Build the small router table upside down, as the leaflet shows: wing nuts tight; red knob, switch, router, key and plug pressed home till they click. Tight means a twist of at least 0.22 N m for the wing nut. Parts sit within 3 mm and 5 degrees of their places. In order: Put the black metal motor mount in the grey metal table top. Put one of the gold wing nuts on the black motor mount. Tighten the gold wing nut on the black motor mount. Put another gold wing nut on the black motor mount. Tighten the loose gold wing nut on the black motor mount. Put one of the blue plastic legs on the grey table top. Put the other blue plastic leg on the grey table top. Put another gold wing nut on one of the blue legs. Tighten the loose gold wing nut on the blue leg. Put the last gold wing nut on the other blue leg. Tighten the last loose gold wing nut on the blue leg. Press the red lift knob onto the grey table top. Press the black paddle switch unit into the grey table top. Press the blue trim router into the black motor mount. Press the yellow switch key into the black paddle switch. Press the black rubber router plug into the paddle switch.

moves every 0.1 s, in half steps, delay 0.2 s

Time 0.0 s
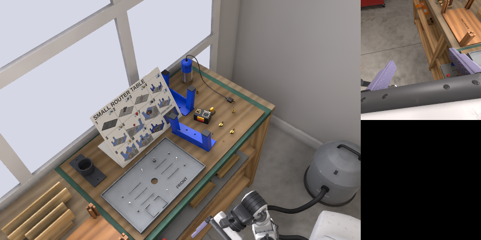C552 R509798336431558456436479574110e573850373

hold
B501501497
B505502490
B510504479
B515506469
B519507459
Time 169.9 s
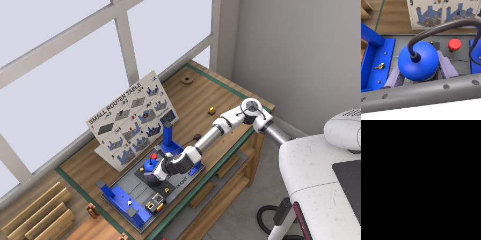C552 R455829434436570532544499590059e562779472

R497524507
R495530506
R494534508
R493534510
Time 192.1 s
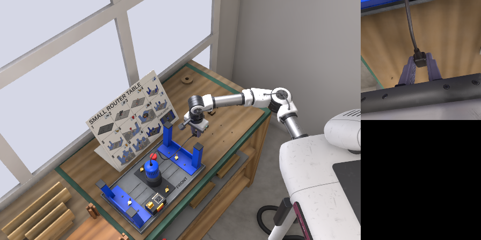C552 R507840488499600506424496565023e597784491

R458434426497528525500
R453446422497534530500
R453460422496538531500
R452470424495540533500
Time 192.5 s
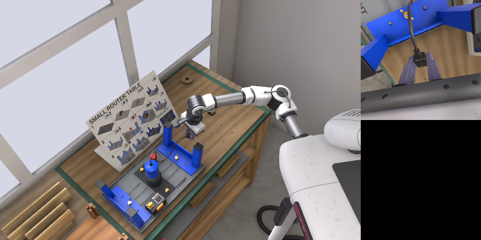C552 R498824473484599506439486578023e595778489

R456476426494540535500
R461482428494538535500e483498494
R468488429497538534500e478498491
R471496431497540534500
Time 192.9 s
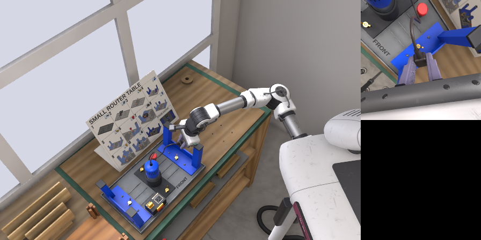C552 R488818455460591512473476593023e591775487

R477504433495542533500
R480506435494540535500
R484508437497540534500
R485510435497540534500
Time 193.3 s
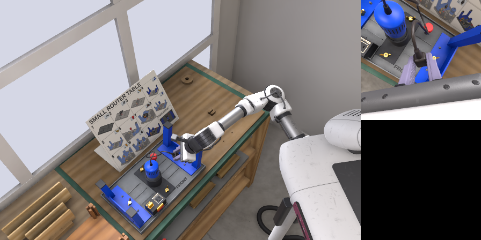C552 R482818440444579524507476597023e584773484

R483510434495540533500
R479510432495540533500
R466512428495538533500
R453514422496536531500
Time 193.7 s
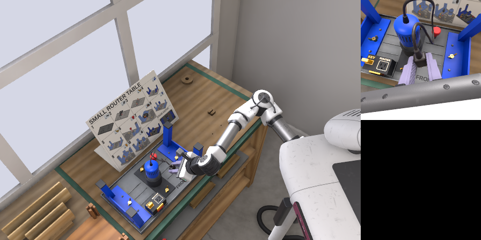C552 R479820428436567538536483592023e573773478

R443516424498534528500
R443518428498528523500e413508398
R456528448498518517500e442500421
R473538469499510511500e465502448
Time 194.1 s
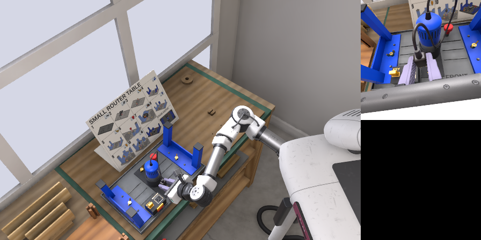C552 R469823411435554553561496579023e552777461

R486538487498504504500e484496473
R495528496e494492486
R500514500e498496495
R502504501500500500500
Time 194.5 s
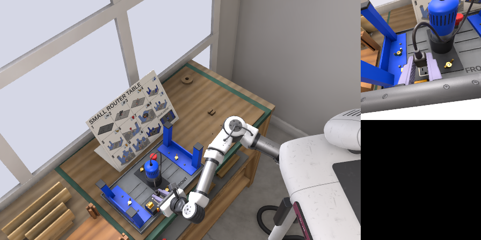C552 R463831406435550558567501574024e543777448

hold
hold
R499506502501500498500
R501514503502500496500
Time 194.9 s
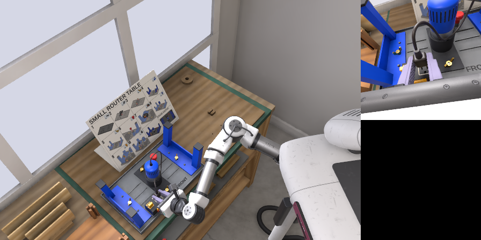C552 R464831406435550558567501574025e543777448

R501518503
R500514500
R500508500
hold
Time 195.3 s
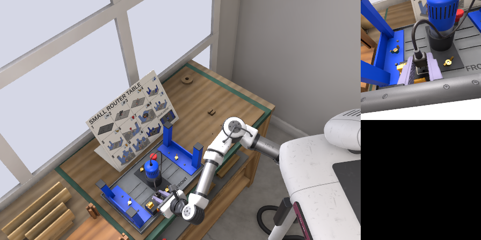C552 R464834406436550558567499574025e542778448

hold
R499506502
R501504503
R502502505
R504502506
R502502505
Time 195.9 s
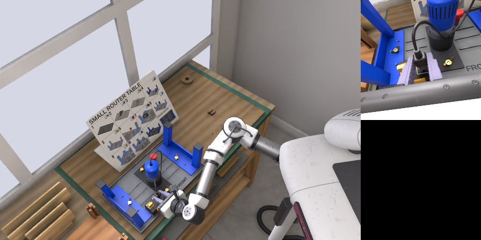C552 R464834406435550558567500575025e542778448

R498502499
R495502496
R494502495
R496502498
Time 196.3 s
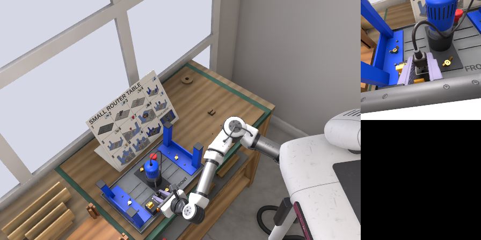C552 R464833406436550558567499574025e543778448

R501502503
R501504503
R501506503
hold
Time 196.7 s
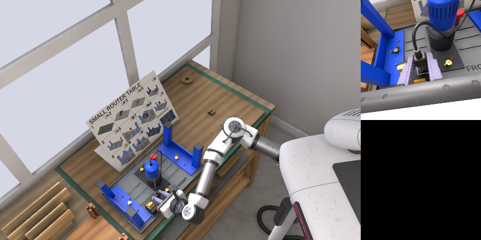C552 R463834406436550558567500575025e543778448

hold
R497504505
R497502507
R500502509
R504502506
R504502502
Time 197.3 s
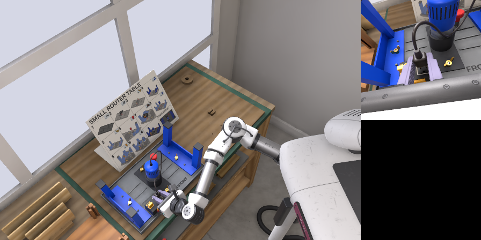C552 R463834406436550558567499575025e543778448

R499502497
R496502494
R495502493
R499502497
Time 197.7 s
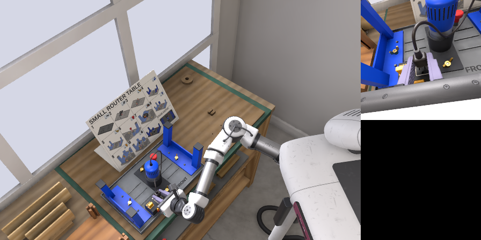C552 R464834407436550558567499574025e543778448

R502502501
R504504502
R502506501
R501506503
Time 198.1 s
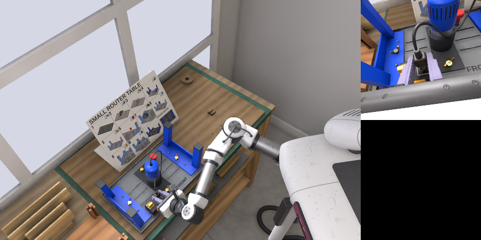C552 R463834406436550558567499575025e543778448

hold
hold
R505504498
R509502495
R507502499
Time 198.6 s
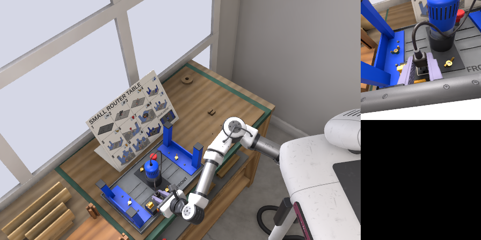C552 R463834406435550558567500575025e543778448

R505502504
R501502503
R498502499
R495502496
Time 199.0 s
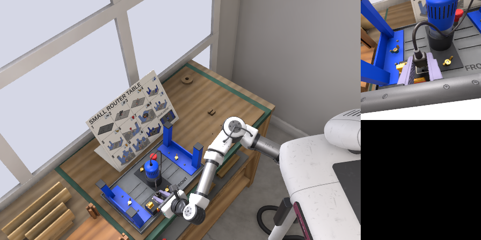C552 R464834406436550558567499575025e543778448

R494502495
R496502498
R498502504
R500504504
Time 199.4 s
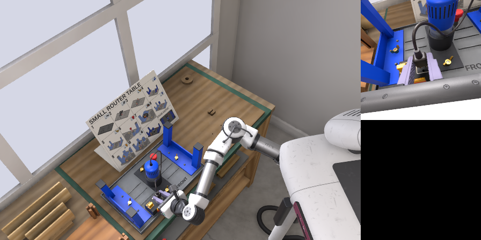C552 R464833406436550558567499574025e542778447

R500506504
hold
hold
R498498504
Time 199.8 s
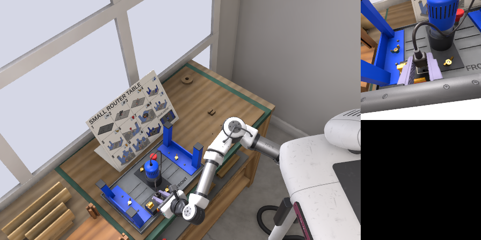C552 R464834406435550558566500575025e543778448

R499490502
R499486502
R501488498
hold
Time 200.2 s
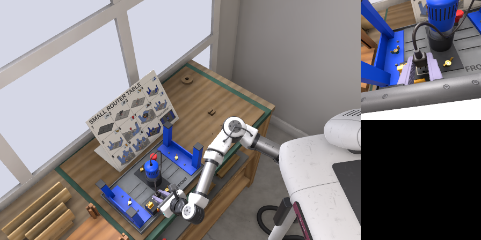C552 R464832406436550558567499574025e543778448

R498498499
hold
hold
R501506498
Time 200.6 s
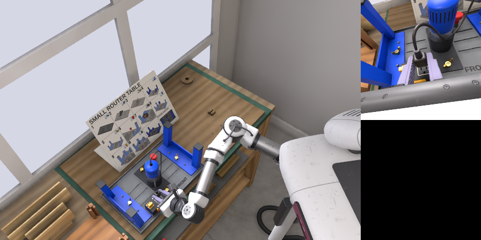C552 R464831406436550558567499574025e543777448

R501514498
R500516500
R500514500
R500508500
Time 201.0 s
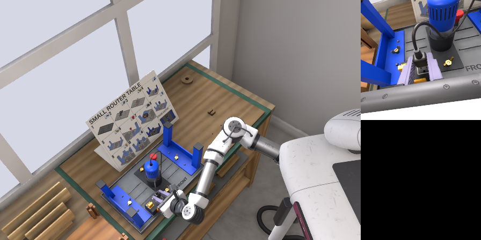C552 R464833406436550558567499574025e542778448

hold
R500502500501500498500
hold
hold
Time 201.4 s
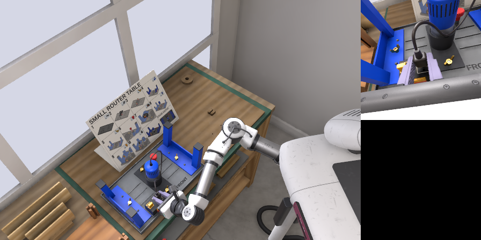C552 R464834406436550558567499575025e542779448

R499510502
R499518502500500500500
R499526502
R498526504
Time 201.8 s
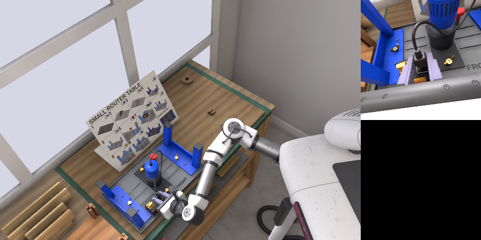C552 R464835406436550558567499575025e542779447

R497530505
R495536506
R494532508
R492536507
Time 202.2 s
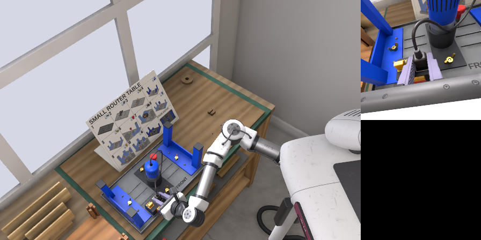C552 R464837406435549558567499575025e542781447

R492540507
R491542509
hold
hold
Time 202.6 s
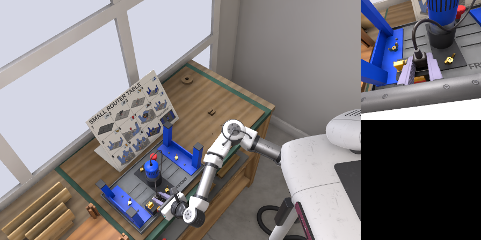C552 R464837406434548559567500575025e541781447

R496528505e500502500
R499514502e502494501
R502504501
R504498500
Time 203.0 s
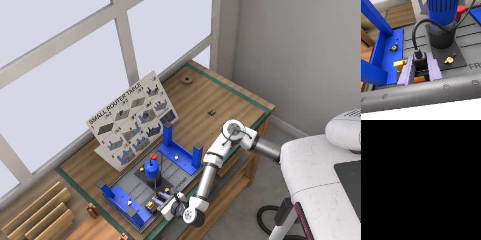C552 R464837406434547559567500575025e541781447

R505496498
hold
hold
R505496498501500498510
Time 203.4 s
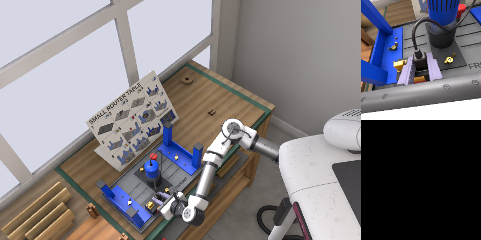C552 R463837406436550558566499575025e542780447

R505496498501500498508
hold
hold
hold
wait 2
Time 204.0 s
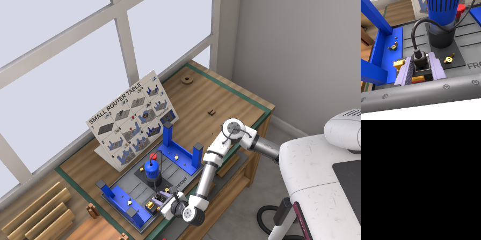C552 R464837406436550558566499575033e542780447

hold
hold
R516486485
R533472469
R541458460
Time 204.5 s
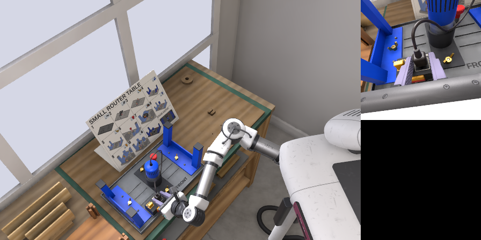C552 R465836405436550558567498575033e542779447

R543450461500500500537
R540450464
R535456468
R525466476
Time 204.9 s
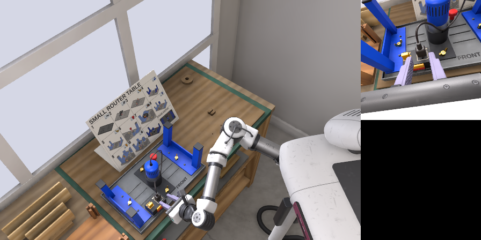C552 R473827397436550558566499575033e542775445

R516478485
R507490495
hold
hold
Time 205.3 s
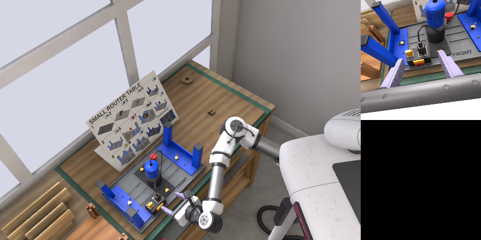C552 R478820393436550558566498575070e542771443

hold
hold
hold
hold
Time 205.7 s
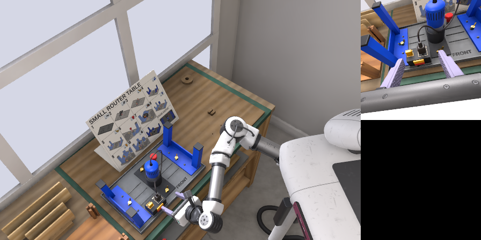C552 R478820393436550558567498575070e542771443

hold
hold
hold
hold
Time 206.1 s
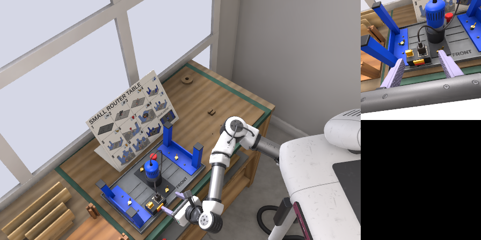C552 R478820393436550558567498575070e542771443

done
